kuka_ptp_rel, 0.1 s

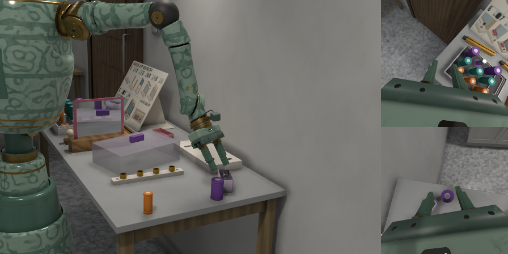R joints 37 104 -115 91 44 -33 -15, -4 -751 116, -23 -54 -81, -93 38 1, 53. L joints 96 59 -121 106 52 -38 -107, 544 292 203, 60 -17 -78, -25 -97 1, 34. Torso joints 384. Base. Camera -1317 -1070 634, 91 29 -28, 31 -95 3

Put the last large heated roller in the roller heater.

R: PTP_REL {A1 0.12, A2 -1.04, A3 -0.77, A4 -0.99, A5 -0.64, A6 0.49, A7 0.93}
